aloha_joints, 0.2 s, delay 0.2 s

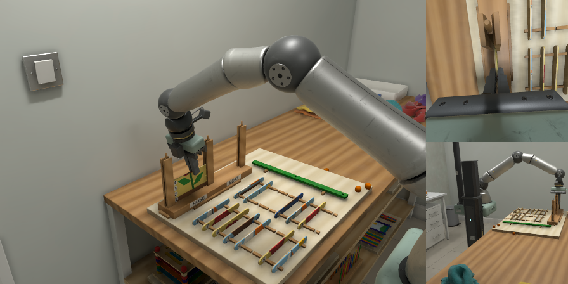R joints 71 51 -18 70 -2 62 -83, 77 -639 116, -27 0 -96, -2 100 0, 3. Torso joints 487. Base. Camera 667 26 593, -65 -64 -40, -70 72 -2
[1.243, 0.886, -0.316, 1.221, -0.036, 1.090, -1.452, 0.03, 0.487, 0.000, 0.000, 0.000]

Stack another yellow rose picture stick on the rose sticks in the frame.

[1.244, 0.883, -0.315, 1.226, -0.038, 1.085, -1.459, 0.18, 0.487, 0.000, 0.000, 0.000]
